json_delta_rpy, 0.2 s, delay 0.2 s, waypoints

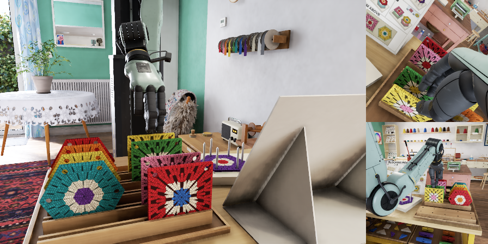R 551 -200 160, 0 0 -100, 99 -16 0, 18, tips 19 38 149, 31 74 151, 8 75 150, -13 48 80. Camera 1164 -453 304, -85 48 -20, 49 87 2

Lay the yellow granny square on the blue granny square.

{"arm": {"position": {"x": -1.3, "y": 1.2, "z": -25.1}, "rotation": {"roll": -0.4, "pitch": 0.1, "yaw": 0.1}, "thumb": {"thumb_x": 0.1, "thumb_y": 0.0, "thumb_z": 0.0}, "ring": {"ring_x": 0.0, "ring_y": 0.2, "ring_z": -1.6}}}
